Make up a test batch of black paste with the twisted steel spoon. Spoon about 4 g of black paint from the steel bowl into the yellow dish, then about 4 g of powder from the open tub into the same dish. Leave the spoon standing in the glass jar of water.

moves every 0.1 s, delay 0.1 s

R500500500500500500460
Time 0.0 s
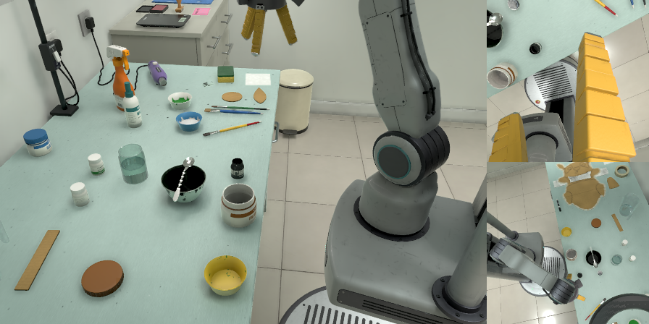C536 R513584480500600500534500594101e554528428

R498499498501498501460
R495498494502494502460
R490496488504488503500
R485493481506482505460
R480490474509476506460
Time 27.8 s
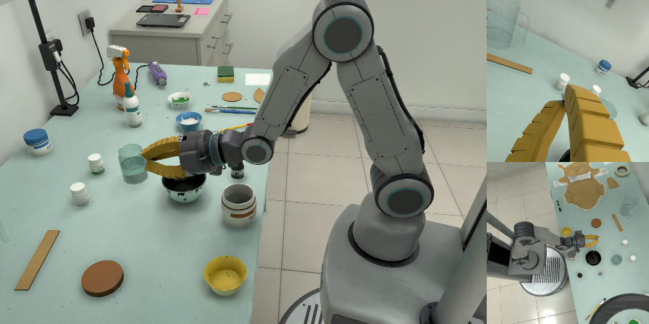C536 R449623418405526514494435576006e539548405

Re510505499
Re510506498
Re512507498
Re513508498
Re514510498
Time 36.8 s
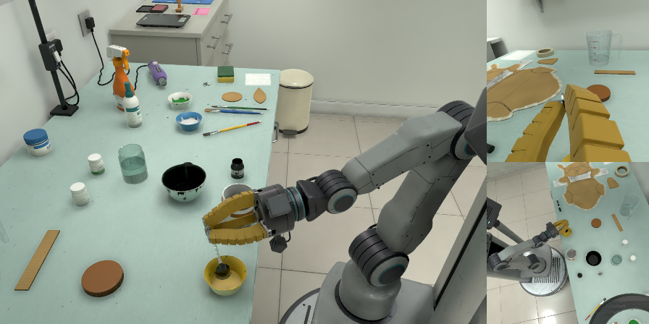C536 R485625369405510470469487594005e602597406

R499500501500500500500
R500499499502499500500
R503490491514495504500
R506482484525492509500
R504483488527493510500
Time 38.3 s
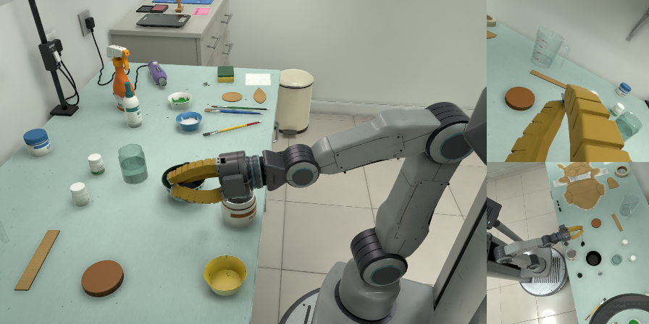C536 R465619396401514498489434575005e589594399

R472508548504510496500
R476518537502507493500
R480528525499505490500
R484533516496504489500
R488531511494503489500
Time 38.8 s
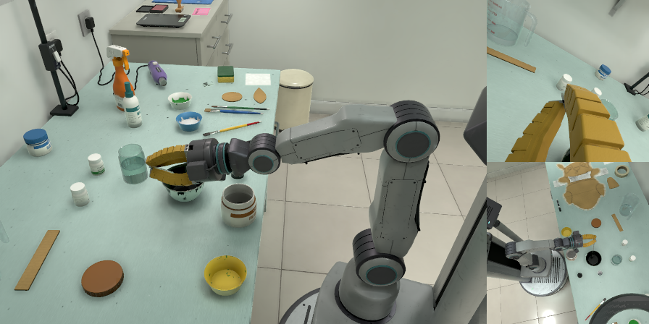C536 R451627416404525513492431572005e572593399

R491524508495502491500
R494518507499501495500
R497520512513497502500
R500524515529493506500
R504522504538488501500
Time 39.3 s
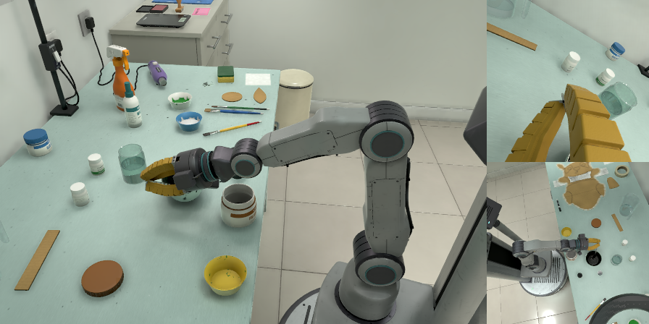C536 R446640421407534516486431571005e563594401

R507515491539486494500
R510497487535488498500
R512480488530491506500
R511473490524494511500
R507475493517496513500
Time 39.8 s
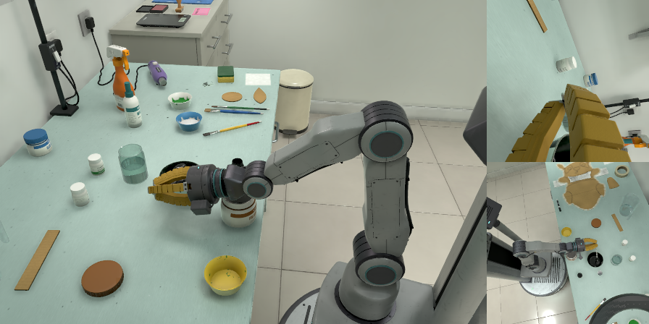C536 R450643418403521515480402509005e565594401

R502486497509498508500
R500495499503499503500
hold
R500501501500500500500
hold
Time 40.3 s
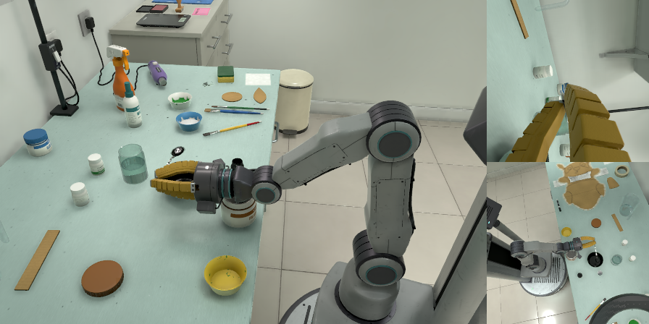C536 R452636416401507514492401492005e567594400

hold
hold
hold
hold
hold
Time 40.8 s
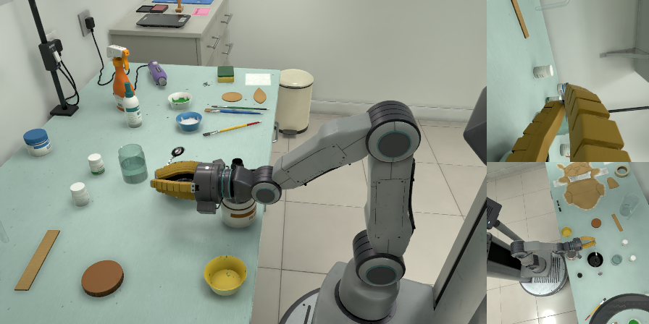C536 R452636416401507514492401492005e567594400

hold
hold
hold
hold
hold
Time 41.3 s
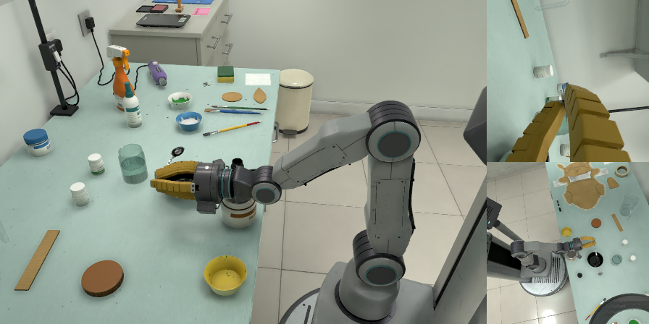C536 R452636416401507514492401492005e567594400

hold
hold
R513500477500495499500
R527500454499490497500
R534500445499487496500
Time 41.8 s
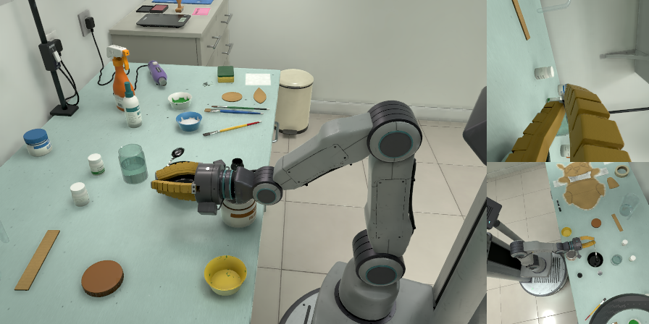C536 R454636412401507511492401492005e569594400

R533501443499486496500
R534502443499485496500
R536502444500484495500
R537501445500484495500
R537501446500483496500
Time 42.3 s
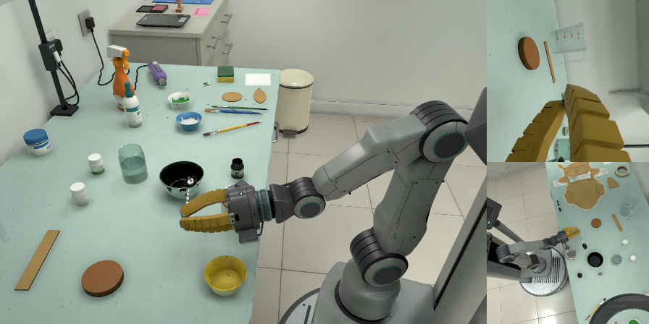C536 R473636384402514486487401490005e589594400

R538502447500482496500
R538501449500482496500
R538501450499482495500
R537501452499482494500
R534500456496484494500
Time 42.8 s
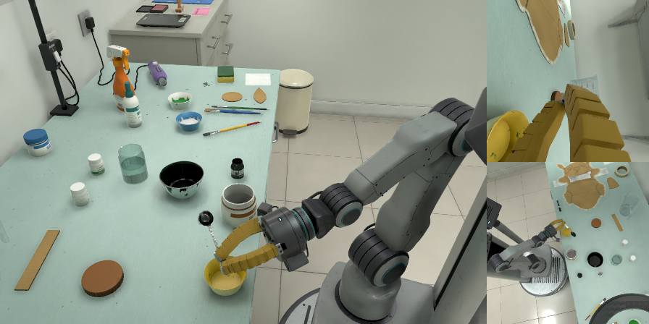C536 R493637357412521458483402486005e601597410

R528498463491488494500
R513494478481496491500
R498490493473505486500
R487489506468510483500
R481489515467513483500
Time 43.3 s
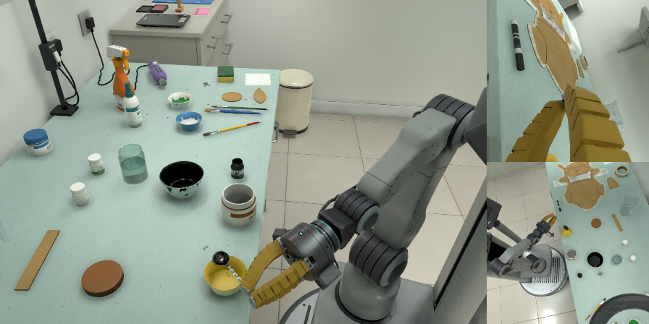C536 R502635343421520442469405509005e600598415

R478487521467514484500
R476485526468515485500
R476486531469515486500
R478489534469515487500
R480492537470515489500
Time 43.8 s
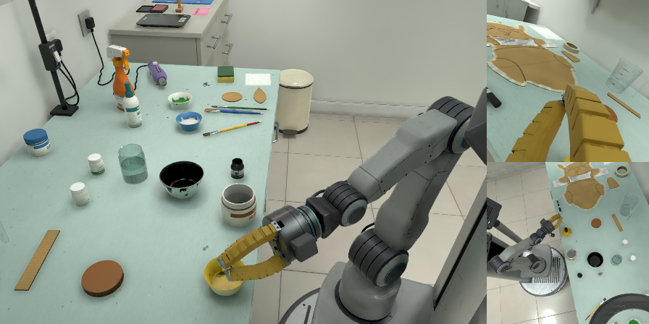C536 R491628353412512454456441568005e600597410

R481495537472515490500
R486498530478512492500
R491500522485508494500
R495501512493504497500
R498501505
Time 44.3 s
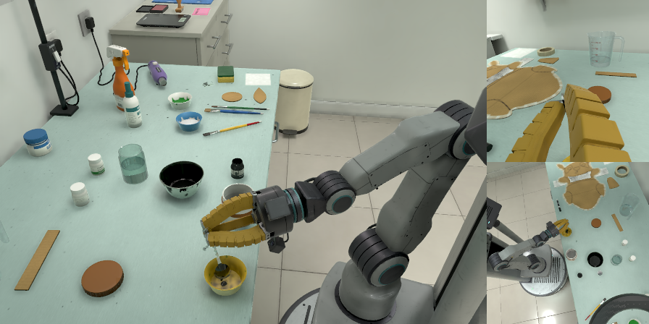C536 R484625369405511470469485594005e601597406

hold
R500500501500500500500
hold
hold
hold
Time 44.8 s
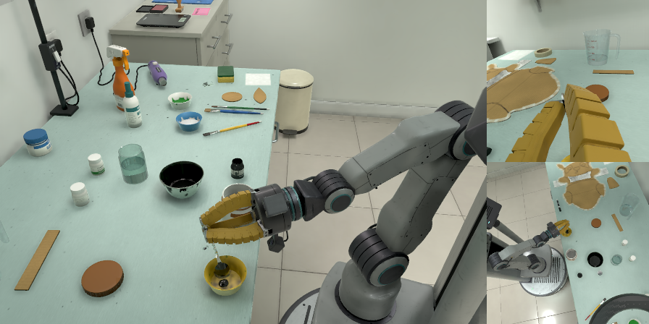C536 R483625370405511471470487594005e601597406

hold
hold
hold
hold
hold
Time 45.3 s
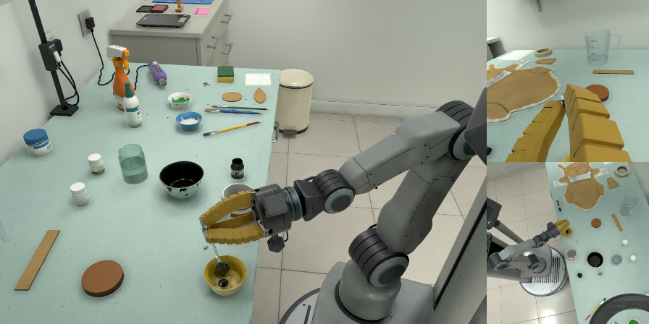C536 R483625369405511471470487594005e601597406

hold
hold
R503490491513496505500
R505480483526491509500
R504481486529492510500
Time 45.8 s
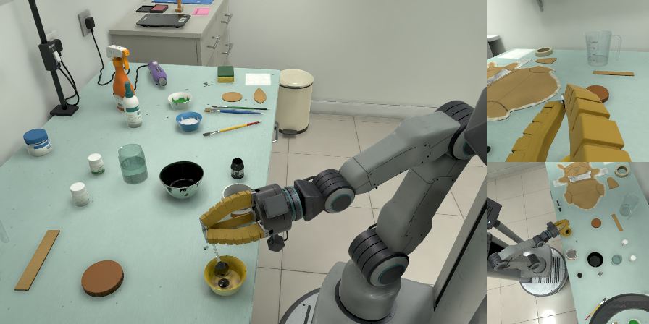C536 R484624368405510469468479592005e602597406

R500487497525496509500
R488495518517503506500
R476499537510511503500
R469502548507514502500
R468502552506515501500
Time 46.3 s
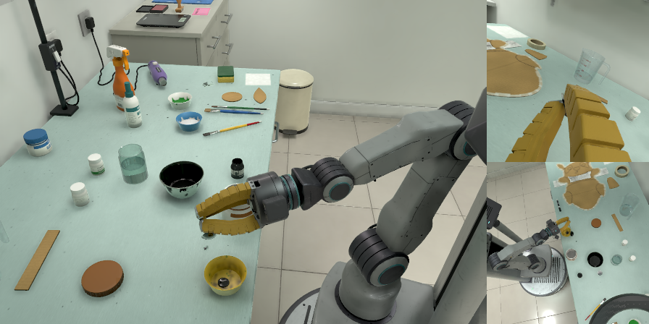C536 R480618371404511474472441576005e601597405

R467502554505515501500
R467502555505514501500
R467503556505514500500
R468503556505513500500
R469505554505512500500
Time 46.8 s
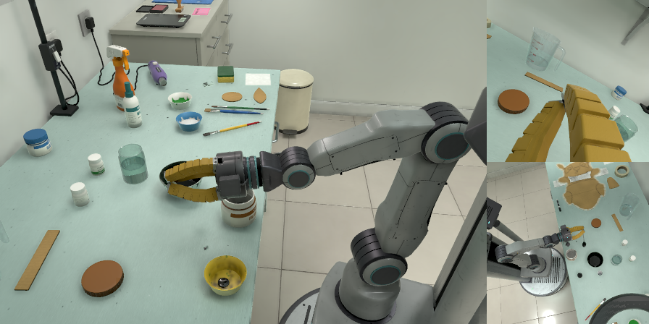C536 R463619398401511499492432573005e587594399

R472508549504510500500
R480517537503507499500
R487526524501505498500
R489530516497503494500
R488530512494503490500
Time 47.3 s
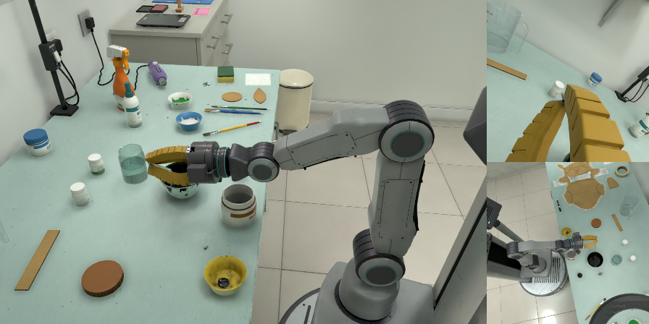C536 R450626418402512515501427569005e571594400

R491524508494502491500
R495519506499501494500
R500523511514498496500
R503530515529496495500
R505526507536491490500
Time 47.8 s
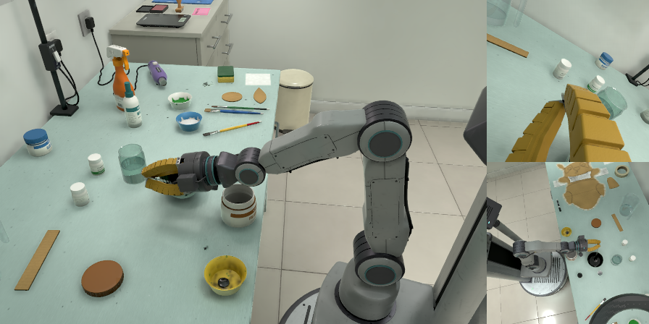C536 R446640423405525518493426567005e563595402

R506514496536489486500
R509493491532490495500
R511476490527492507500
R509472491523494513500
R505476493518496512500
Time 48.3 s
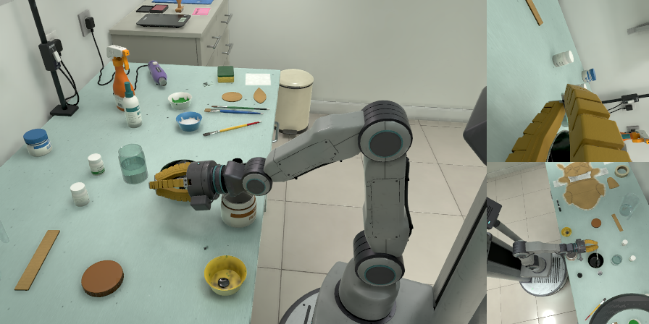C536 R451642422404521517481402510005e565594401

R502486496510498507500
hold
R499499500500500501500
R499500501
hold
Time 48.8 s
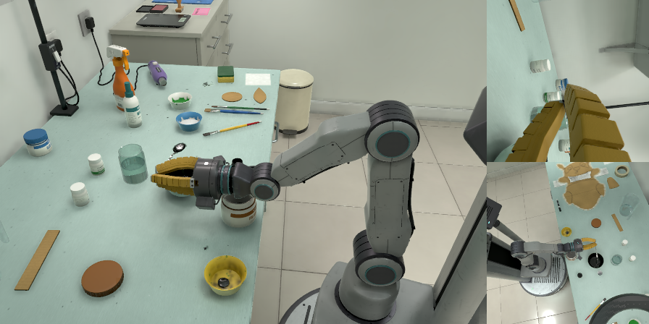C536 R452635419402507516492401493005e566594401

hold
hold
hold
hold
hold
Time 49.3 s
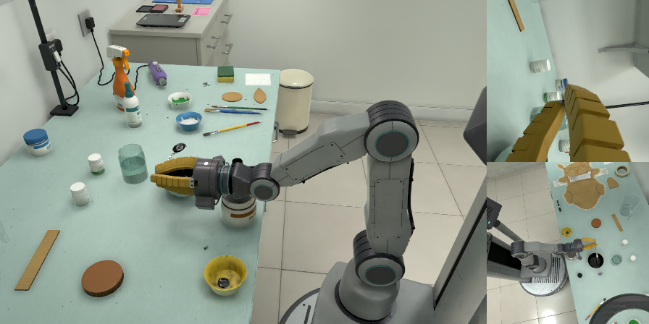C536 R452635420402507516492401493005e566594401

hold
hold
hold
hold
R513501477500495498500
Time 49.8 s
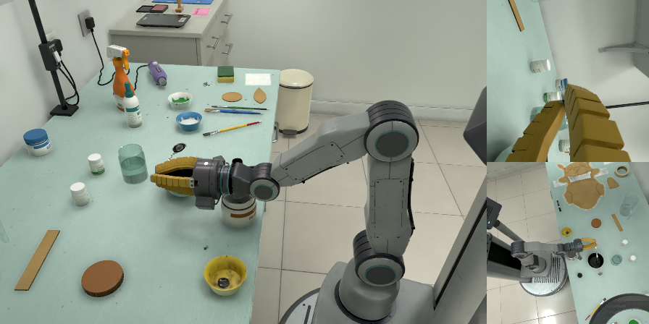C536 R452635420402507516492401493005e566594401

R526501453500490497500
R533500444499487497500
R533501443499486496500
R533501443499485496500
R534500443500484496500
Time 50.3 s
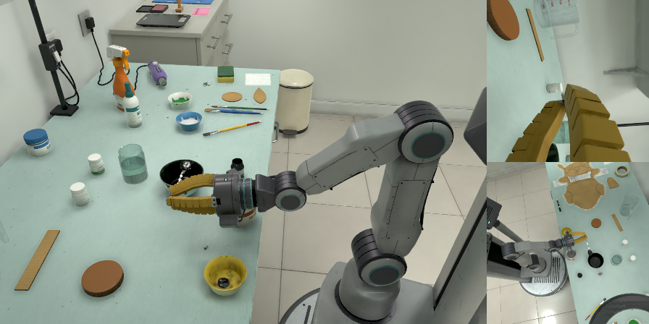C536 R465636398401511500489401492005e581593399

R535501444500484496500
R537501446500483496500
R537501447500483496500
R537500448500482496500
R537501449500482495500
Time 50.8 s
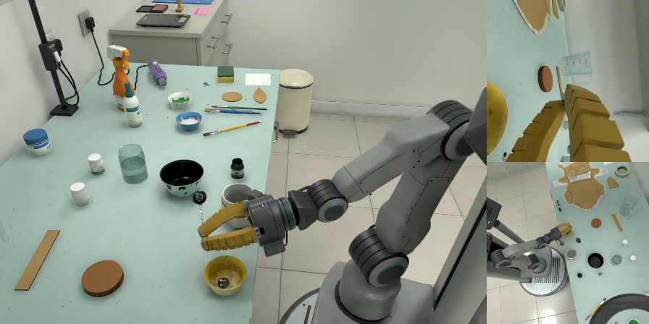C536 R483636370406518472485402488005e598596405

R537501451499482494500
R536500453497483495500
R532499457494485495500
R519496471486493492500
R504493486477501488500
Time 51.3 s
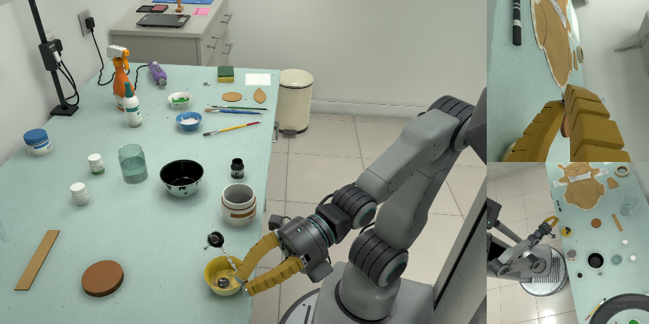C536 R502636346420523445480403487005e602598415

R492492499470508485500
R484491510467512483500
R479488519467514483500
R477485524468515485500
R477485528468515486500
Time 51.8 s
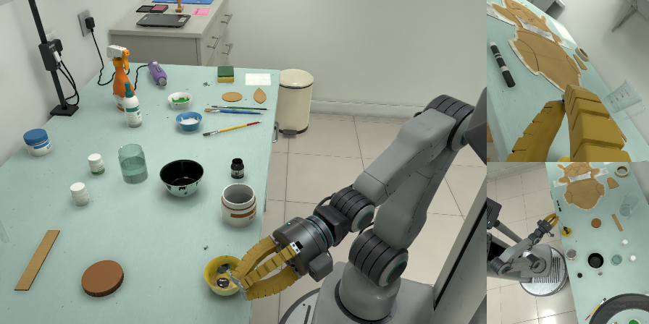C536 R498631346417516446458419541005e600597413

R477487532469515487500
R478490535470515488500
R480493536471515488500
R484497533475513490500
R489500528481511493500
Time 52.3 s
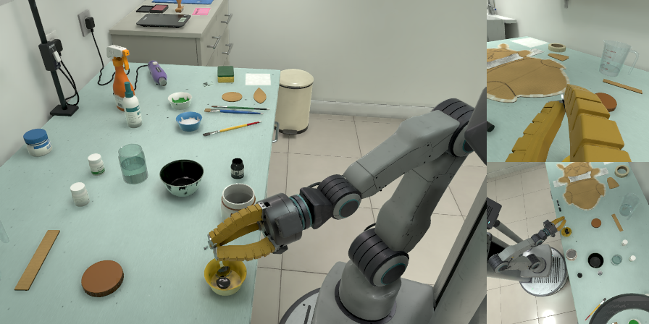C536 R487625362408511463462468587005e601597408

R493501518489506496500
R497500508496503499500
hold
R500500501500500500500
hold
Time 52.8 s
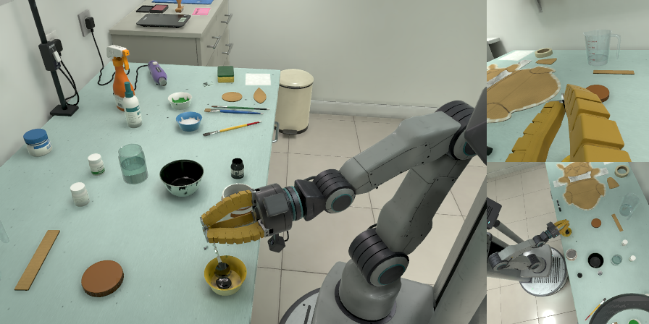C536 R484625369405511471470487594005e602597406

hold
R499500501
hold
hold
hold
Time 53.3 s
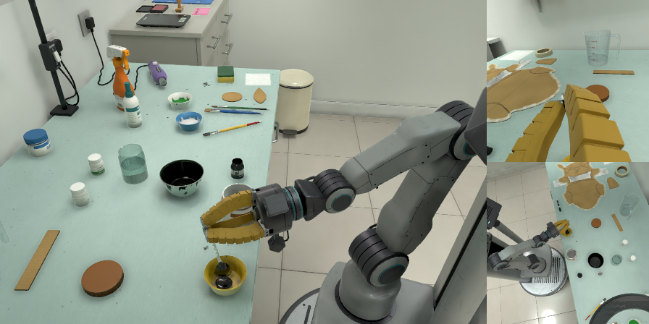C536 R484625369405511471470487594005e602597406

hold
hold
hold
hold
R509494481516492506500
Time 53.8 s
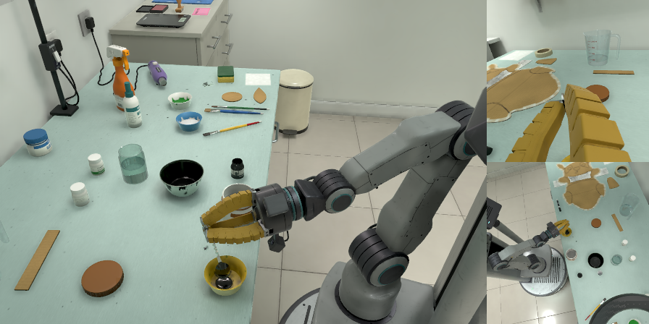C536 R484625369405511471470487594005e602597406

R518489463532484512500
R523494462539483516500
R522503470539484518500
R514511486536490518500
R502516503532496516500
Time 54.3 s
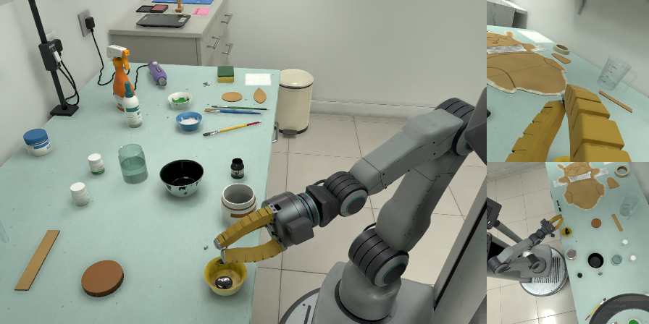C536 R492623355411510456460435565005e603598411

R487517520526504511500
R474514534520510507500
R464508545511514504500
R458501553504517502500
R455496559498519501500
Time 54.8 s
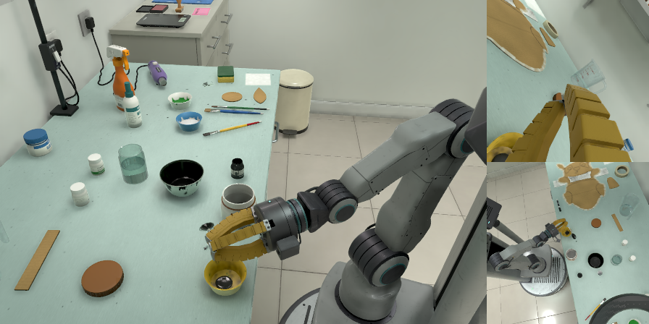C536 R484630366406511468478408532005e599596406

R454492564494520500500
R454489569490520499500
R456488571487520499500
R462490569485518500500
R470494563484516501500
